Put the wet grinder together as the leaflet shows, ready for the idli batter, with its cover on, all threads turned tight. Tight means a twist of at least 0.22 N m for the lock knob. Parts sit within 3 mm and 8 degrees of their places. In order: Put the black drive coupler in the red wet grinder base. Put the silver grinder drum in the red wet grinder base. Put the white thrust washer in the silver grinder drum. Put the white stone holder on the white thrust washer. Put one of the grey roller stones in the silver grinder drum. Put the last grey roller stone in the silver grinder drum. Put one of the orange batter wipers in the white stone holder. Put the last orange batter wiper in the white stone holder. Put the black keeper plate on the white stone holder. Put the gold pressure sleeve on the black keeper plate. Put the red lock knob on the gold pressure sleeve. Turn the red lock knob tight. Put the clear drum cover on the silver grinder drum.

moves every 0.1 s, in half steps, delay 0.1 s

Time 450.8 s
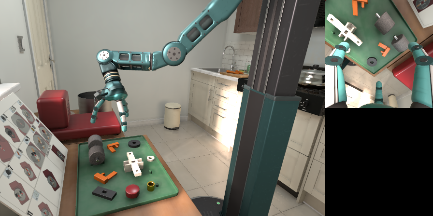C518 R454574427498600500440499580148t500416653i573542653m427542653e510507444

hold
B500500502
B500500506
B500500512
B500500519
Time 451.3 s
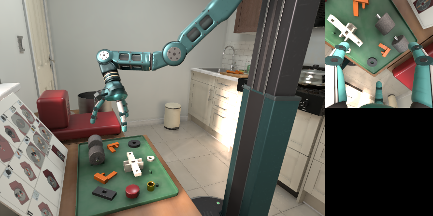C518 R455574425498600500438499579148t500416653i573542653m427542653e510507442

B500500525
R501500498 B500500532
B500500537
R501500498 B500500543
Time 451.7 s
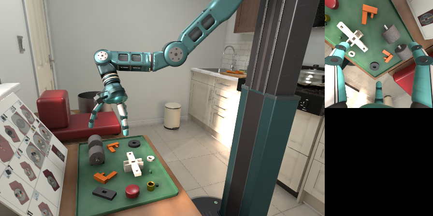C518 R457574414498600500432499573148t500416653i573542653m427542653e511507436

B500500548
R501500498 B500500553
B500500558
B500500563
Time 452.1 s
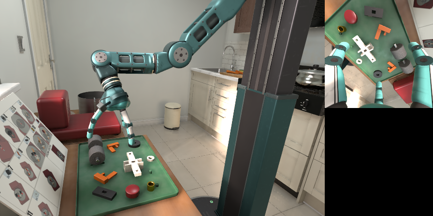C518 R464574394498600500422499562148t500416653i573542653m427542653e514507424

B500500567
B500500571
B500500575
R501500498 B500500578
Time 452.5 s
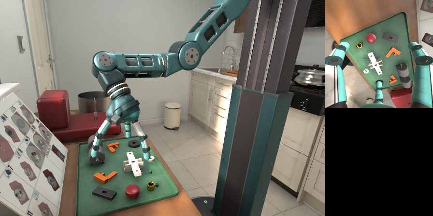C518 R477574370499600500411499545148t500416653i573542653m427542653e520507410

B500500581
B500500583
B500500585
B500500587
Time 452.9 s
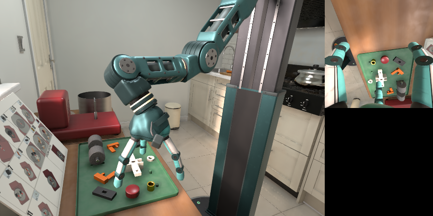C518 R499574346499600499402499522148t500416653i573542653m427542653e531507395

B500500588
B500500589
B500500589
B500500590
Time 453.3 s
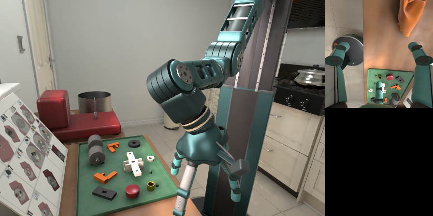C518 R532574325499600499400499493148t500416653i573542653m427542653e546507382

B500500589
B500500588
B500500586
B500500584
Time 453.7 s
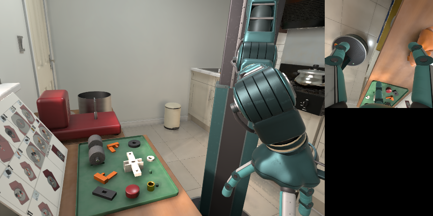C518 R560574316499600499404499471148t500416653i573542653m427542653e564507374

B500500581
B500500579
B500500575
B500500571
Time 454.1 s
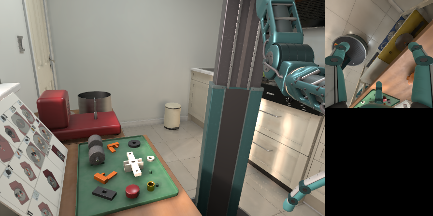C518 R591574314499600499413499450148t500416653i573542653m427542653e582507371

B500500568
B500500563
B500500559
B500500553
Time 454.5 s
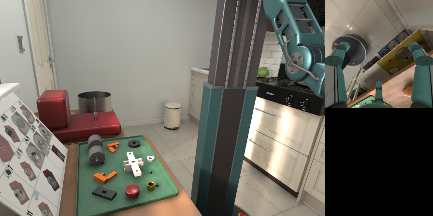C518 R616574317500600498424499435148t500416653i573542653m427542653e596507371

R498500499 B500500548
B500500543
B500500538
B500500532
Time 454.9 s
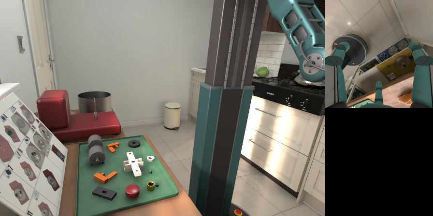C518 R633574322500600498433499425148t500416653i573542653m427542653e606507373

R497498501 B500500525
B500500519
R498500499 B500500513
B500500507
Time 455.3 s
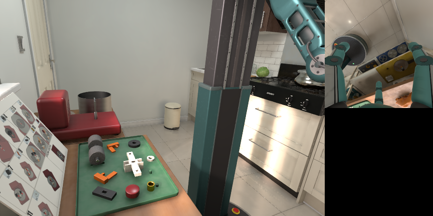C518 R640574325500600498438499422148t500416653i573542653m427542653e610507374

R498500499 B496500502
B487500499
B474500499
B460500499
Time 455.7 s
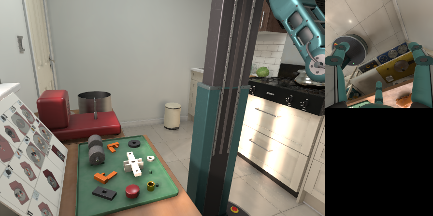C518 R639574328500600499438499421148t500416653i573542653m427542653e608507379

B449500500
B441500500
B437500500
B435500500
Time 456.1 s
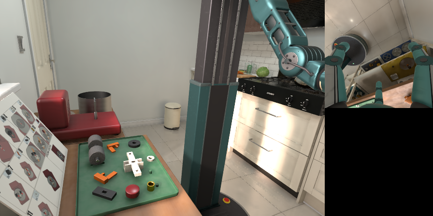C518 R630573352500600498438499421148t500416653i573542653m427542653e600507401

B436500500
B441500500
B448500500
B458500500
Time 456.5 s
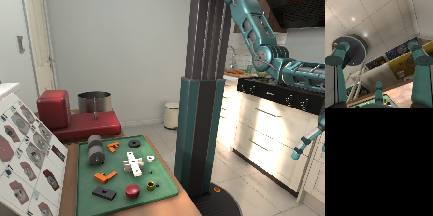C518 R621573375500600498438499421148t500416653i573542653m427542653e591507424

B470500500
B484500500
B495500499
B500500493
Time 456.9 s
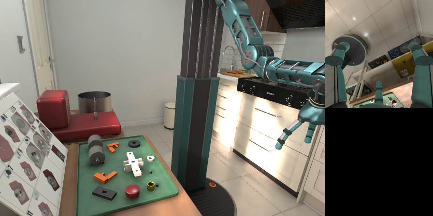C518 R618573383500600498438499421148t500416653i573542653m427542653e589507432

B501500485
B501500475
B500500467
R496498503 B499500460
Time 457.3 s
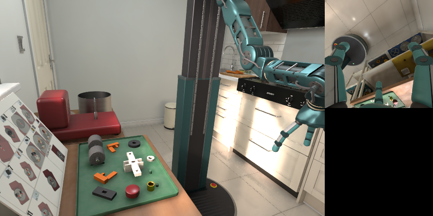C518 R611574379500600498433499426148t500416653i573542653m427542653e584507431

B500500453
B500500446
R499502497 B500500439
B500500433
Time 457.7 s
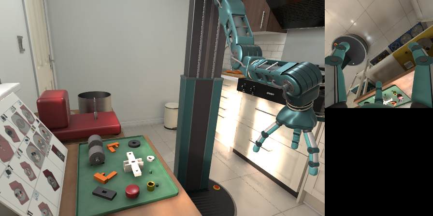C518 R591574374500600499423499437148t500416653i573542653m427542653e572507429

B500500429
B500500425
B500500420
B500500417
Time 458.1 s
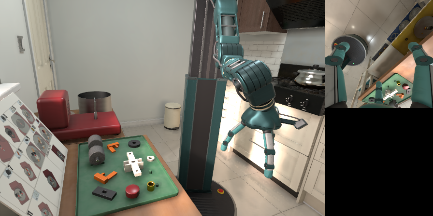C518 R561574372500600499411499455148t500416653i573542653m427542653e555507429

R498500499 B500500416
B500500414
B500500413
B500500413
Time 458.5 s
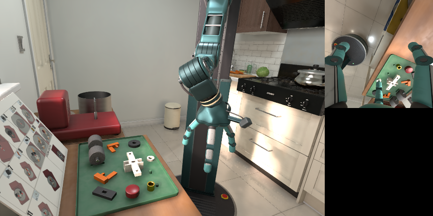C518 R528574377499600499402499478148t500416653i573542653m427542653e537507434

B500500415
B500500416
B500500420
B500500423
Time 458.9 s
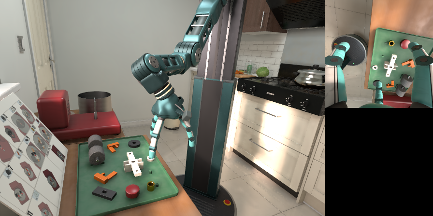C518 R498574389499600499400499502148t500416653i573542653m427542653e520507443

B500500428
R503500499 B500500432
B500500439
B500500445
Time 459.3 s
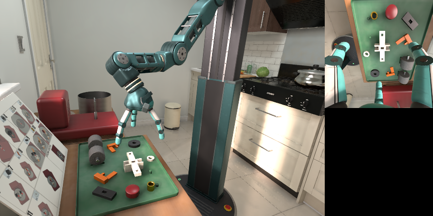C518 R477574405499600499403499522148t500416653i573542653m427542653e509507453

B500500452
B500500459
B500500466
B500500474
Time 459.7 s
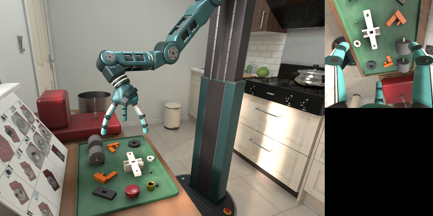C518 R464574418499600499406499535148t500416653i573542653m427542653e503507460

R501500498 B500500483
R502500496 B500500491
hold
hold
